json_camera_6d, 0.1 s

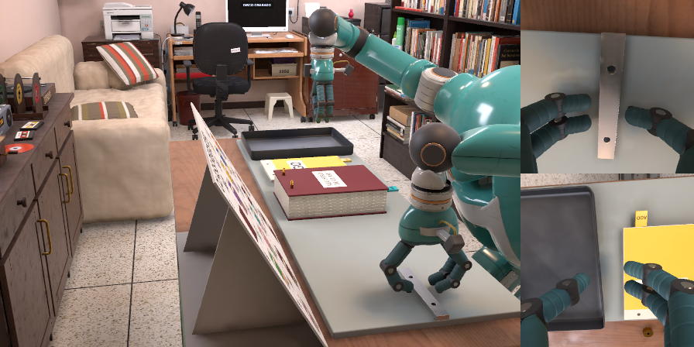R 158 -156 1452, 0 94 34, 17 34 -92, 36, tips 0 -27 145, 12 26 147, -12 26 147. L 256 183 865, 2 94 35, -98 8 -16, 31, tips 0 26 129, 12 -23 131, -12 -23 131. Base. Camera 488, 0 -94 -34
{"right": {"position": [0.158, -0.156, 1.452], "rotation": [0.985, -0.062, 0.163, 0.174, 0.338, -0.925], "gripper": 0.036, "thumb": [0.000, -0.027, 0.145], "index": [0.012, 0.026, 0.147], "middle": [-0.012, 0.026, 0.147]}, "left": {"position": [0.256, 0.183, 0.865], "rotation": [0.175, 0.337, -0.925, -0.984, 0.084, -0.156], "gripper": 0.031, "thumb": [0.000, 0.026, 0.129], "index": [0.012, -0.023, 0.131], "middle": [-0.012, -0.023, 0.131]}, "base": [0.000, 0.000, 0.000]}

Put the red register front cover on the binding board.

{"right": {"position": [0.158, -0.157, 1.452], "rotation": [0.985, -0.062, 0.163, 0.174, 0.338, -0.925], "gripper": 0.035, "thumb": [0.000, -0.027, 0.145], "index": [0.012, 0.025, 0.147], "middle": [-0.012, 0.027, 0.147]}, "left": {"position": [0.256, 0.169, 0.860], "rotation": [0.176, 0.337, -0.925, -0.984, 0.084, -0.157], "gripper": 0.031, "thumb": [0.000, 0.025, 0.130], "index": [0.012, -0.024, 0.130], "middle": [-0.012, -0.024, 0.130]}, "base": [0.000, 0.000, 0.000]}
